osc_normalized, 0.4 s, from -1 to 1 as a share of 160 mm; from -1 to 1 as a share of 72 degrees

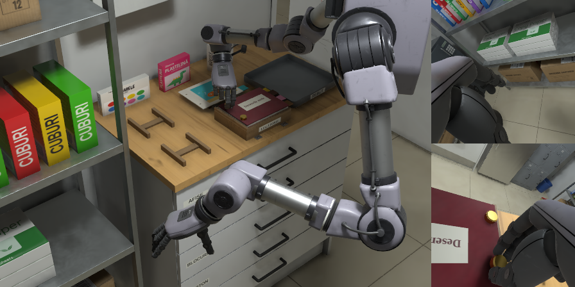R 413 -426 80, 0 0 -100, -33 94 0, 14, tips 15 30 125, 22 59 126, 5 60 126, -12 43 56, -28 40 51. L 381 347 179, 0 0 -100, -100 0 0, 96, tips 15 12 123, 26 -105 124, 5 -106 125, -16 -106 122, -40 -102 103. Base. Camera 112 1356 1239, 15 -79 -59, -98 -19 0

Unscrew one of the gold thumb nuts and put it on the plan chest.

[0.015, 0.015, 0.023, 0.000, -0.001, -0.055, 0.99, 0.000, -0.014, 0.000, 0.000, 0.016, 0.008, 0.000, 0.007, 0.000, 0.000, 0.000, 0.000, 0.000, 0.000, 0.000, 0.000, 0.000, 0.000, 0.000, 0.000, 0.000, -1.00, 0.000, 0.000, 0.000, 0.000, 0.000, 0.000, 0.000, 0.000, 0.000, 0.000, 0.000, 0.000, 0.000, 0.000, 0.000, 0.000, 0.000, 0.000]
